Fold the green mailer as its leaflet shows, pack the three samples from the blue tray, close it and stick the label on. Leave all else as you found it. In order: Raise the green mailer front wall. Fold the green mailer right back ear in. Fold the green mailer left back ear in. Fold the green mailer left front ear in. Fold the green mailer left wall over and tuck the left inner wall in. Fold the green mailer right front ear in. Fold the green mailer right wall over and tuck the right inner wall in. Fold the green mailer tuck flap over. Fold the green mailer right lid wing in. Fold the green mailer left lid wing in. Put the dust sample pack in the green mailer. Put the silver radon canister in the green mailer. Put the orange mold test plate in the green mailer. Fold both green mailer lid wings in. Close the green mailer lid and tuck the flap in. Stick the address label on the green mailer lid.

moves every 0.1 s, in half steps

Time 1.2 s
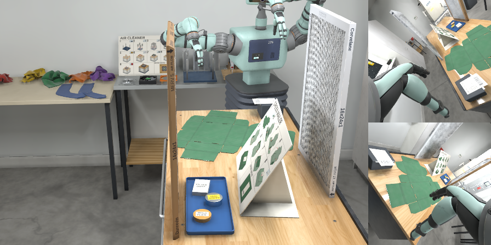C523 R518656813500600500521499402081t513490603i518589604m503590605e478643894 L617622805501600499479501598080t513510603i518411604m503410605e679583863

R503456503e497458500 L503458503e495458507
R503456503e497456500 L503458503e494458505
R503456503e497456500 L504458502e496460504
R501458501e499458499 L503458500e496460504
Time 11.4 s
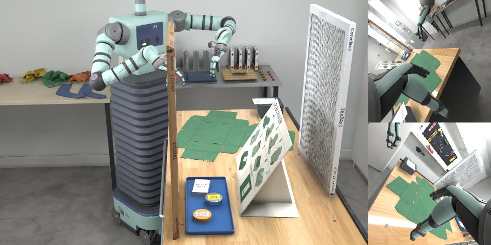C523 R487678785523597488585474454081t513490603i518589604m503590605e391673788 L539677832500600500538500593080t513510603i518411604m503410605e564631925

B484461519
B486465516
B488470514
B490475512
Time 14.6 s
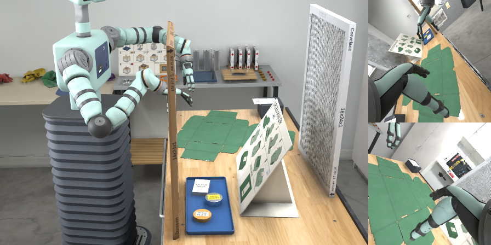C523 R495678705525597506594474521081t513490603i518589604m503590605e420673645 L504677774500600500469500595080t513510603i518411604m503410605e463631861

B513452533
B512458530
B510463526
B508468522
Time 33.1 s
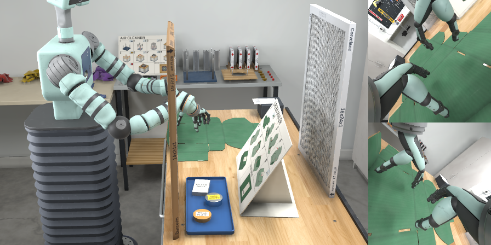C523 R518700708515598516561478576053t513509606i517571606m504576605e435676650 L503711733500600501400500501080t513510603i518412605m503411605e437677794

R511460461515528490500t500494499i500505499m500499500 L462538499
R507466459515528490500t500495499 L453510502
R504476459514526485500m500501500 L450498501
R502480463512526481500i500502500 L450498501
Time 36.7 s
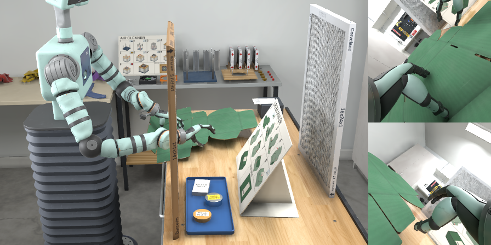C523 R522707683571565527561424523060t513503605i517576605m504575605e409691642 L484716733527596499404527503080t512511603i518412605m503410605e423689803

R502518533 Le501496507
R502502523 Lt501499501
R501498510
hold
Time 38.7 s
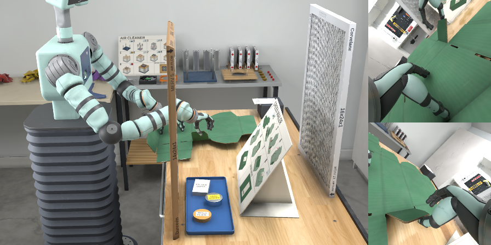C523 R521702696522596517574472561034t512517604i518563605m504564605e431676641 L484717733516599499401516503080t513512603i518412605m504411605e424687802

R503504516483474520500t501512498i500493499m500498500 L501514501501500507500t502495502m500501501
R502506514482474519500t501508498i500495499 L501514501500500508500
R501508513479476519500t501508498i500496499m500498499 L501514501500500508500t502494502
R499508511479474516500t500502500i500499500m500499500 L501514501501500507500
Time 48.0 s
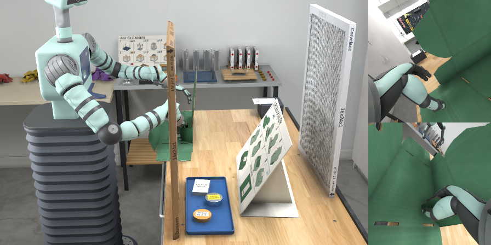C523 R495718711501600501555499583000t516536603i518546604m503547604e428680645 L497704785517593467402519502063t513499604i518423605m503423606e408674844

L570538483489502521500
L545520457491500516500
L510506443492500509500
L474498464498500504500
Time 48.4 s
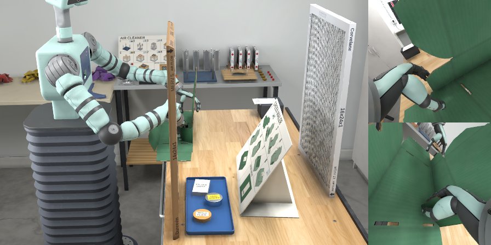C523 R496718711501600501555499584000t516536603i518546604m503547604e428679645 L506710777506591459400507502063t513499604i518423605m503423606e419674836

L448498490503500500500
L439502495507502493500
L440504484510506491500
L447504467512514487500
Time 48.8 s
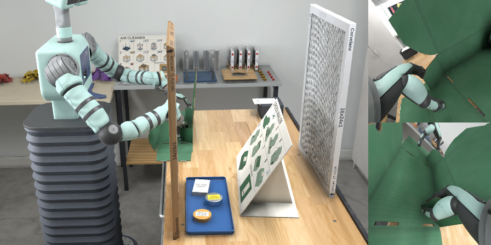C523 R496718711501600501555499583000t516536603i518546604m503547604e428679645 L493710775509593464401511504064t513499604i518421605m503423606e410677839

L456506454512520484500i500503501
L474506443509522484500i500504501
L491506433505524485500
L511506431504524486500i502507501
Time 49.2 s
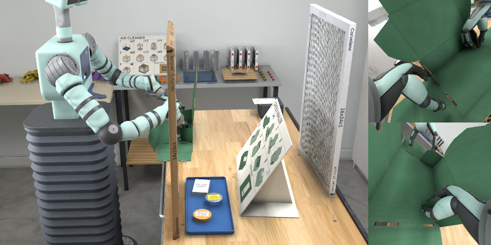C523 R496718711501600501555499583000t516536603i518546604m503547604e428679645 L487711764516594469405523520064t513499604i515421605m503423606e407682836

L528504438504522486500i502506500
L537500454502518490500i503502500
L534496475503516495500i502499500
L507480502510518496500i501497500m501499500
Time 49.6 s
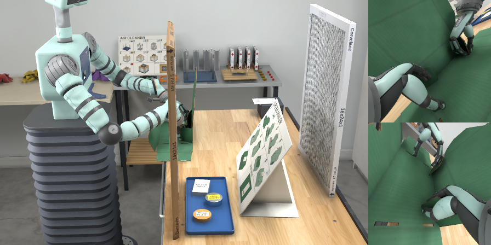C523 R495718711501600501555498583000t516536603i518546604m503547604e428680645 L493712754519593469410529534061t513499604i518426606m503424606e415681831

L482460524517524498500i500497500
L478450536520526498500
L485446537520526498500
L489444536520526498500
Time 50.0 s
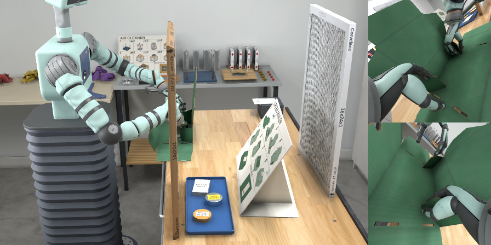C523 R495718711501600501555499583000t516536603i518546604m503547604e428680645 L488702761517596479419526553063t513499604i518423606m504423606e419668842

L491444535518524500500
L495464521511514501500
hold
hold
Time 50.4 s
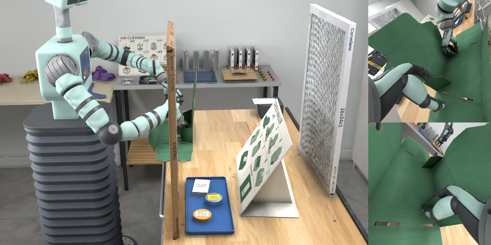C523 R495718711501600501555499583000t516536603i518546604m503547604e428680645 L486694766516598486426521564063t513499604i518423606m504423606e421657847

hold
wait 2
L509500498
L511502498
hold
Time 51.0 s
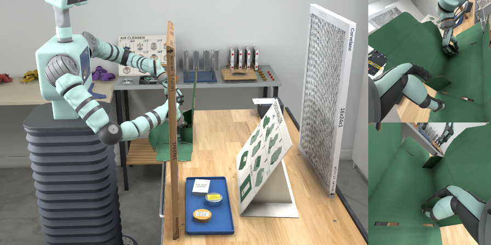C523 R495718711501600501555499583000t516536603i518546604m503547604e428680645 L487694766515598486426521564063t513499604i518423606m504423606e422658847

hold
R502516496 L488498511504514499500
R502510496t500520490i499487494m500496498 L472496522507528496500
R502504496t502529482i498481490m501492496 L466494528507532496500
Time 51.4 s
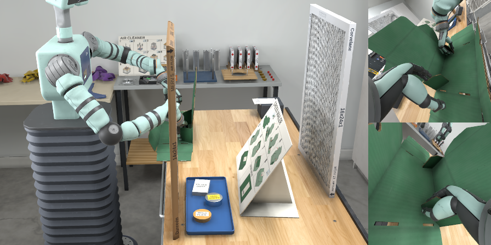C523 R496717711501600501555499584000t517536603i519546604m503547603e428679645 L484694768515598487433520572063t513499604i518423606m504423606e420654850

R500500497t501530481i497480489 L461496529507534499500
R499498496t501530481 L460494527507534499500
R497500497i498479488 L459494526507534496500
R497508497 L459494529507532496500
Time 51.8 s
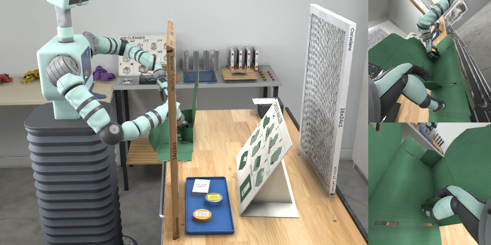C523 R496717711501600500555499584000t516537602i518546604m505546603e428679644 L476694775515598489454517587063t513499604i518423606m504423606e415644857

R499514499 L460494527506532498500
R500518497 L462496526507532499500
R500524497 L463496528507534499500
L463496525506534498500
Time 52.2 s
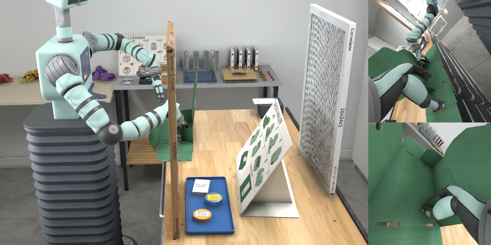C523 R496718711501600501555498584000t516537603i517545604m505546603e428679645 L467693781514598490477513597063t513499604i518423606m504423606e410638860

R500524494 L463500522507530496500
L451516517507522499500
L441532512503512500500
L462556502501506501500
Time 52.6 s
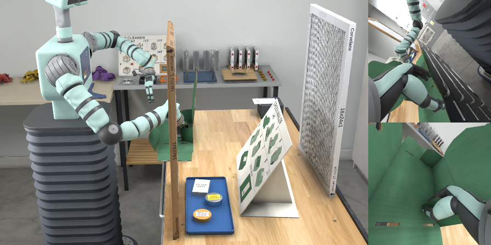C523 R496718711501600501555498584000t516537603i517546604m505546603e428679645 L456696786515598491494510599063t513499604i518423606m504423606e403636863

L491576492501502501500
L512578487e515554484
L523566487
L535528501
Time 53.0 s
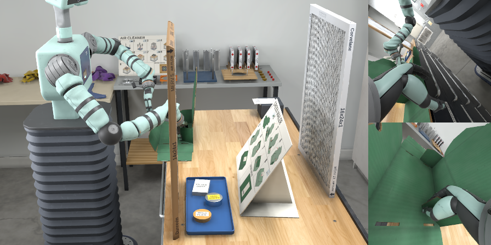C523 R496718711501600501555498584000t516537603i517546604m505546603e428679645 L456713784514599491495510599063t513499604i518423606m504423606e405647860

L545490514
L552474513
L555474505
L557478492
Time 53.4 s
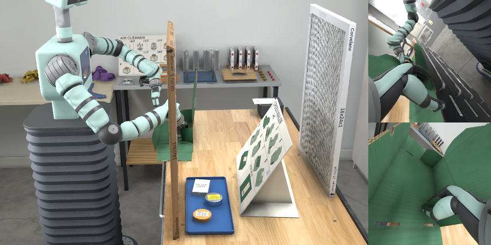C523 R496718711501600501555498584000t516537602i517546604m505546603e428679645 L466710786514599491495509599063t513499604i518423606m504423606e410647858

L555480481
L546480467m499500499
L535480455
L520480447
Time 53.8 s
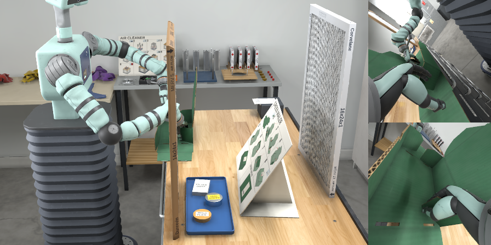C523 R496718711501600501555498584000t516537603i517546604m505546603e428679645 L476706780514599491495509599062t513499604i518423606m504425605e419649853

L506482444
L492488443m499497500
L482496444
L473502446
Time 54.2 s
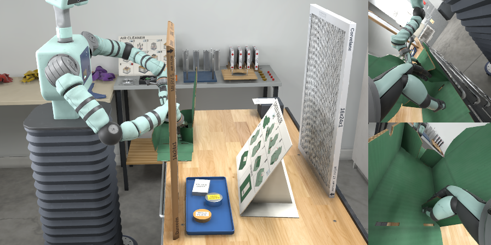C523 R496718711501600501555498584000t516537603i517546604m505546603e428679645 L475703768515599492495509599062t513499604i518425606m503423605e424650849

L469510453i500498499m501500500
L472514463i500497499
L481510479
L509482510
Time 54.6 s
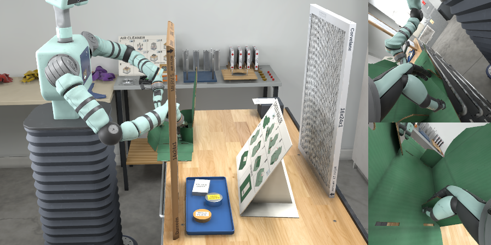C523 R496718711501600501555498584000t516537602i517546604m505546603e428679645 L469706760515599492495509599063t513499604i518423605m504422605e425653847

L536450540i500498500
L537428553
L524424551i500501500
L514452531
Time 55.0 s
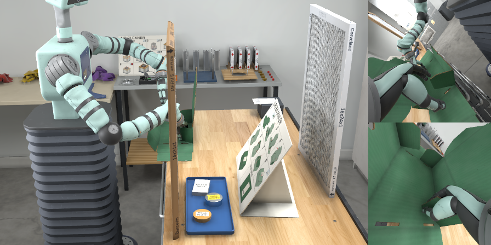C523 R496718711501600501555498584000t516537602i517546604m505546603e428679645 L474692771515599492495509599064t513499604i518422605m504423605e423642852

L505484509
hold
L503500497
hold
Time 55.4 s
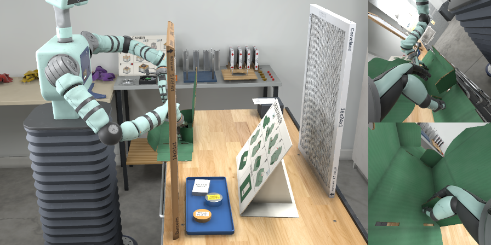C523 R496718711501600501555498584000t516537602i517546604m505546603e428679645 L475690772515599491495509599063t513499604i518423605m504423605e423641853

hold
L501498501500498500500
L497500511499484501500
L487502522496470504500
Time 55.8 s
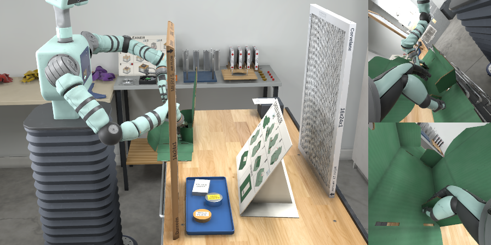C523 R496718711501600501555498584000t516537602i517546604m505546603e428679645 L474691773515599492489510599063t513499604i518423605m504423605e421640854

L484502527494464505500
L484500527496464504500
L484500527497464505500
L484500527495464507500
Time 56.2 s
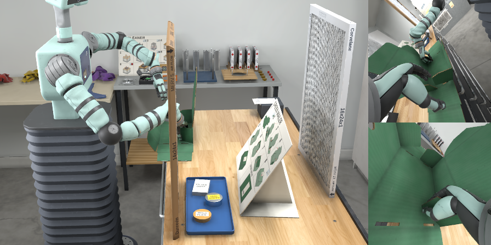C523 R496718711501600501555498584000t516537602i517546604m505546603e428679645 L470691780513599492462512592063t513499604i518423605m504423605e412636860

L486502526494464505500
L486502526496464504500
L484502527497464505500
L484502527497464505500
